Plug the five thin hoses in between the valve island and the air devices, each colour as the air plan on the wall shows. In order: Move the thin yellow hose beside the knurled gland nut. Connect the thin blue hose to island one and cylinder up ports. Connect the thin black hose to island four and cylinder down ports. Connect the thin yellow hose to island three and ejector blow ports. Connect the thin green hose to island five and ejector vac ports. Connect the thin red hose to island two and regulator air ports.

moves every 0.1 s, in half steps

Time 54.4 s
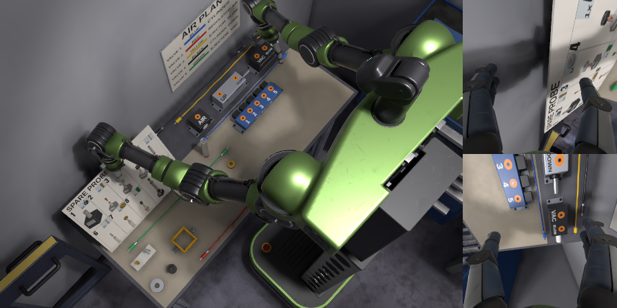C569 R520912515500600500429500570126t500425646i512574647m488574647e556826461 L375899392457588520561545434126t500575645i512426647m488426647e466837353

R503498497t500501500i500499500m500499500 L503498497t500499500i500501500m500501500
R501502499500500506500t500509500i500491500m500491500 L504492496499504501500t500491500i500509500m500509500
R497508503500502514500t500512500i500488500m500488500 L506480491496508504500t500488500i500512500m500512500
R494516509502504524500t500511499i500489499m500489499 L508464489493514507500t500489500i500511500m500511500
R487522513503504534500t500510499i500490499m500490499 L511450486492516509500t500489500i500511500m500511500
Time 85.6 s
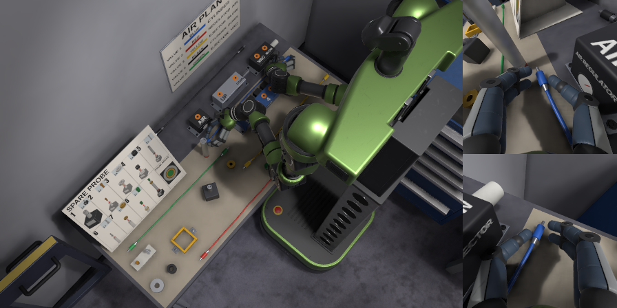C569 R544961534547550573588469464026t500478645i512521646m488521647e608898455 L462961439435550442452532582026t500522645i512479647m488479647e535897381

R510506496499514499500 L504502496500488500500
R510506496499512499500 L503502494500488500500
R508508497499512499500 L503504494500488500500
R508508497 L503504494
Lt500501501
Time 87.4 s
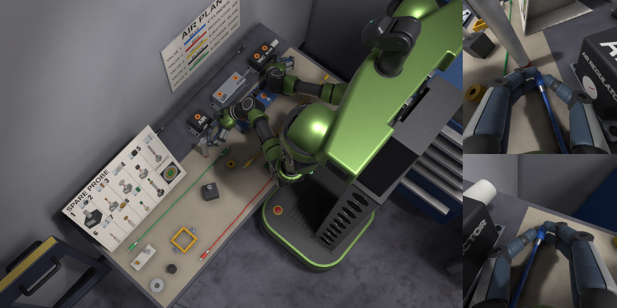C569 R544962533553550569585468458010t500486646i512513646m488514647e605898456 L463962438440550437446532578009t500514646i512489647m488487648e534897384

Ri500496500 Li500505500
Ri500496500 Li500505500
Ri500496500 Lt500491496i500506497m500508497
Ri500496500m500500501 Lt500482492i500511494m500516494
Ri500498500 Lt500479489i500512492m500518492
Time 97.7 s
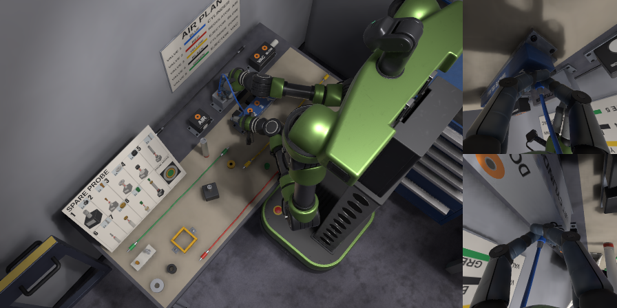C569 R474944487441581501539529413000t500493643i512494641m488514646e598897456 L496952458476581554404471502000t500508643i512506640m488487646e544895346

R501506501 L500502500
R499500501 L499496501
R499494501 L499492501
R500494500 L500492503
Lt500472481i500511492m500531484
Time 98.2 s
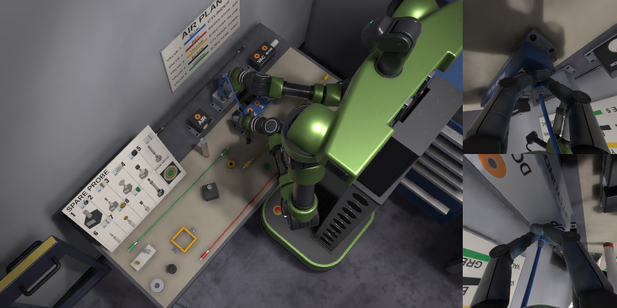C569 R474943487443582501539529413000t500493643i512494641m488515647e598897456 L496951459477582553404471502000t500508643i512506640m488486647e544895346

Li500512492
Lt500471480i500513491m500533482
Rt500529480m500468483 L501494499
hold
L501498499500500500500
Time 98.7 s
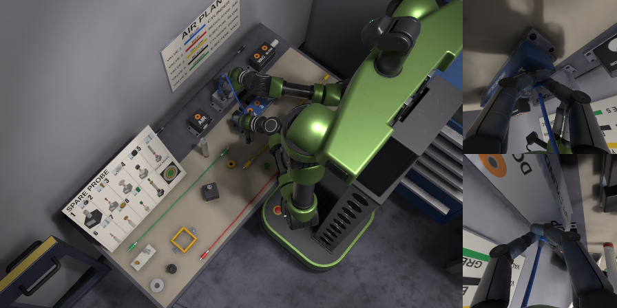C569 R474943487443582501539529413000t500493643i512494641m488515647e598897456 L496951459477582552404471502000t500508643i512506640m488486647e544895346

hold
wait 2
Rt500518489i500491494m500479491 Lt500481490i500508495m500522491
Rt500503499i500498499m500496499 Lt500497499i500502499m500504499
Rt500499500i500501500m500501500 Lt500501500i500499500m500499500
Rt500497500i500503500m500502500 Lt500503500i500497500m500498500
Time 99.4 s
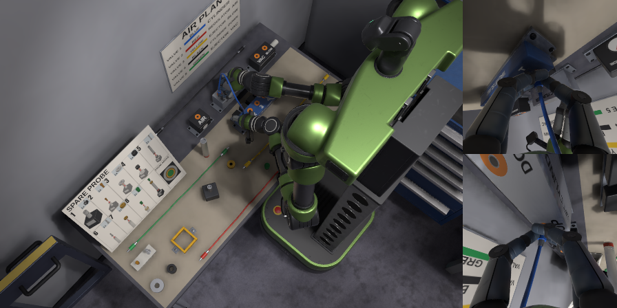C569 R474943487442582501539529413000t500491643i512496642m488517647e598897456 L496951459477582552404471502000t500510644i512504641m488484648e544895346

Rt500496500i500504500m500503500 Lt500504499i500496499m500497499
Rt500493500i500511501m500505499 Lt500507500i500489502m500495499
Rt500491501i500520504m500506499 Lt500508501i500481504m500494499
Rt500492501i500519504m500503499 Lt500507502i500482505m500498500
Rt500495502i500513503m500498500 Li500487504
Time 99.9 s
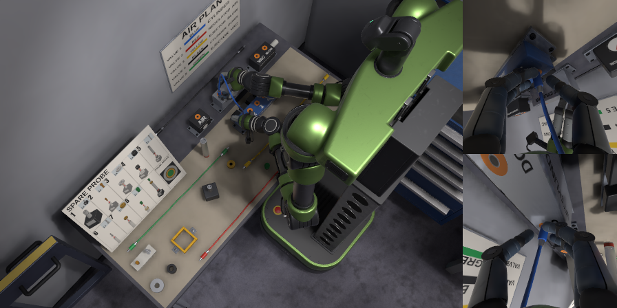C569 R474943487442582502539529413020t500481644i512514645m488523646e598897456 L496951459477582552404471502019t500519645i512488644m488479647e544895346

Ri500507502 Li500491503
R503500497i500507502 L504500499i500491503m500501500
R506496494 L504494496i500490503
R511486491i500508503 L507484493501498501500i500489504
R521472493i500508503 L510470484i500489503
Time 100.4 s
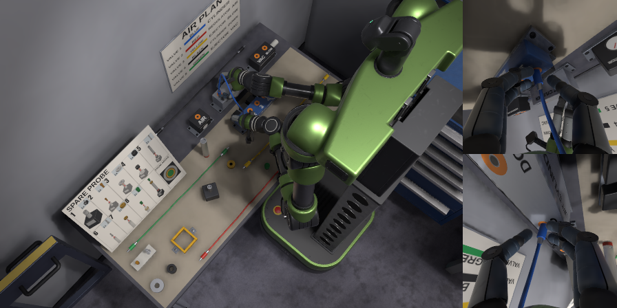C569 R475942486443582502539529413024t500479646i512520647m488520647e598897456 L496949458476582552404471502023t500520645i512480647m488480647e544895346

R527454498503500500500i500506502 L510454479500500503500i500492502
R530438507508498500500i500500499 L503438475496502504500i500499500
R531426520517496497500i500497499 L490426476490506510500i500504499
R531420534530492493500 L472418480482510518500i500505499
R531412548540490488500 L450410485473516527500
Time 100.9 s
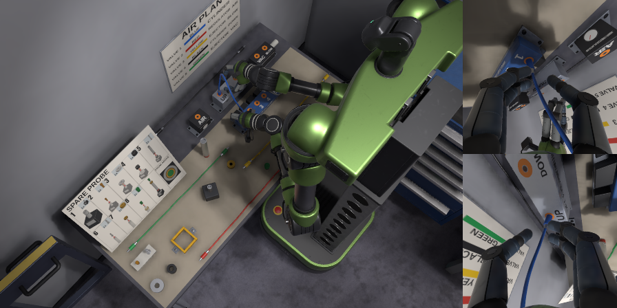C569 R480929489444583509542537417024t500479646i512520647m488520647e603898455 L494936454473583548406465507024t500520645i512479647m488480647e545893341

R534402562548488486500 L431398488466518534500
R539398572552490481500 L418390489462520538500
R540398576555490478500 L411388488461518543500
R539402575555492478500 L411394488461518543500
R539408569551494480500 L418402486463518540500
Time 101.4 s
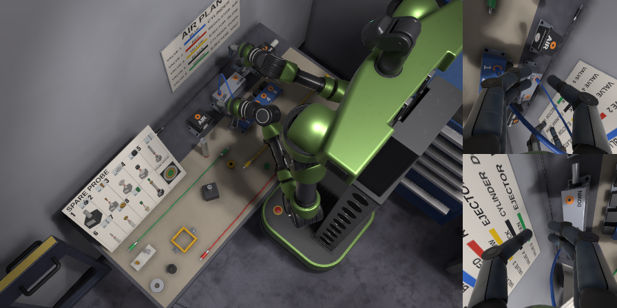C569 R488909504454582535554557438024t500479646i512520647m488520647e604898455 L477916451456584531421447530023t500520645i512480647m488480647e547895349

R537418559544496481500 L429410489468516536500
R531432548537496483500 L441424489472512531500
R526444539531498486500 L449438492476510527500
R520458531524498490500 L460452495482508521500
R514470523517500491500 L472466495486506514500
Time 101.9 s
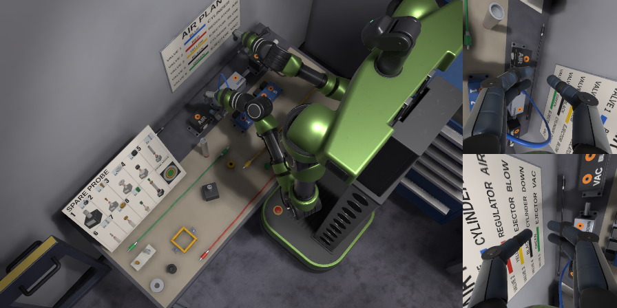C569 R493897514461576552561564453024t500479646i512520647m488520647e603898456 L465902449442579521435440546023t500520645i512480647m488480647e546897356

R509482514510500496500 L486480497
hold
L499496499
hold
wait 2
R501504499e500508500 L501506499e500508500
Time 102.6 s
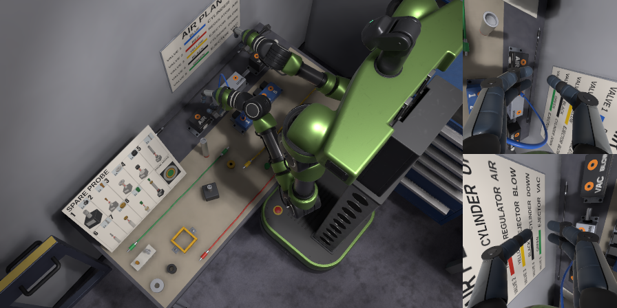C569 R494896515462575554562564455024t500479646i512520647m488520647e603898456 L464900449441578520436440548023t500520645i512480647m488480647e545897358

R501518499e500520500 L501518499e500520500
R501536499e500536500 L501536499e501536499
R501554499e503548500 L503554500e501546496
R501562499e504554499 L503562500e501552496
R503560500e503556500 L503560500e501554496
